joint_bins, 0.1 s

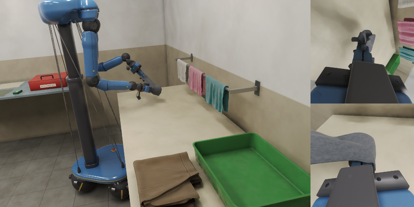R joints -20 -14 91 0 -10 -3, 506 -65 115, 87 31 -39, 36 -93 6, 7. L joints -23 -16 126 6 -69 64, 435 40 223, 57 -35 -74, 44 -63 64, 7. Torso joints 787. Base. Camera 159 -1850 702, 17 92 -36, 97 -21 -7

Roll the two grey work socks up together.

129 128 128 134 128 135 4 129 129 125 130 129 126 0 128 128 128 128
